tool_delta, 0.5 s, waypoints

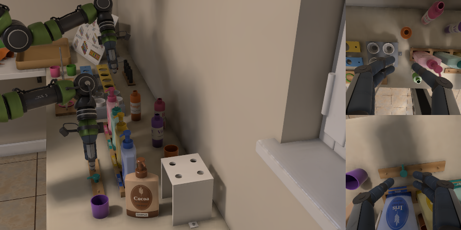R -256 718 1095, -1 100 4, -24 -4 97, 39, tips 0 -28 145, 12 28 146, -12 27 147. L -234 570 1546, 9 100 3, 21 1 -98, 35, tips 0 27 145, 12 -26 146, -12 -26 147. Base. Camera 812, 0 45 89, 100 0 0

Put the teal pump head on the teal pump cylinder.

R491499521500500501501t500500500i500500500m500500500 L500500500500500500501t500500499i500499500m500500500 B500500500
